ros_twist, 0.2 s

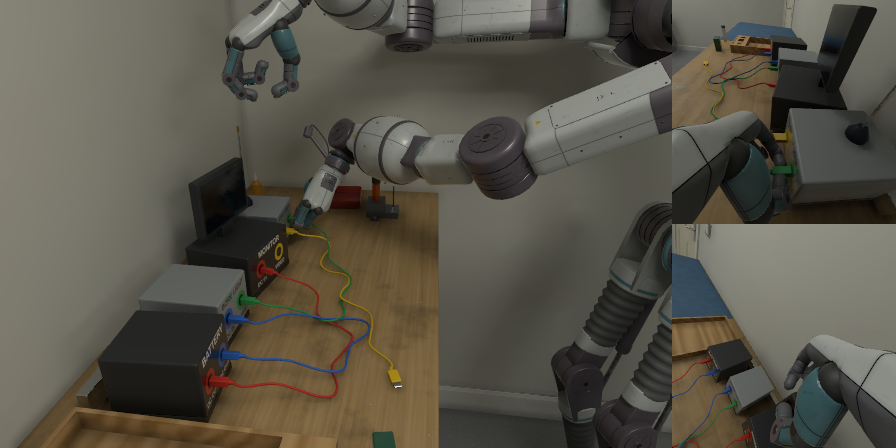R 804 -25 411, -1 0 -100, 97 24 -1, 11, tips 24 36 134, 26 80 135, 9 54 92. L 760 -300 41, 54 -25 -81, -14 -97 20, 0, tips 21 -45 133, 28 -69 135, 9 -56 78. Base. Camera 798 870 594, -11 -90 -43, -99 14 -3

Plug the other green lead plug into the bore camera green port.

right_twist: {linear: {x: 0.000, y: 0.000, z: 0.000}, angular: {x: 0.00, y: 0.00, z: 0.00}}
right_gripper: {position: 0.011}
right_thumb: {thumb_x: 0.000, thumb_y: 0.000, thumb_z: 0.000}
right_index: {index_x: 0.000, index_y: 0.000, index_z: 0.000}
right_middle: {middle_x: 0.000, middle_y: 0.000, middle_z: 0.000}
left_twist: {linear: {x: 0.000, y: 0.000, z: 0.000}, angular: {x: 0.00, y: 0.00, z: 0.00}}
left_gripper: {position: 0.000}
left_thumb: {thumb_x: -0.011, thumb_y: 0.085, thumb_z: 0.045}
left_index: {index_x: -0.016, index_y: -0.092, index_z: 0.052}
left_middle: {middle_x: 0.000, middle_y: 0.000, middle_z: 0.030}
cmd_vel: {linear: {x: 0.000, y: 0.000}, angular: {z: 0.00}}
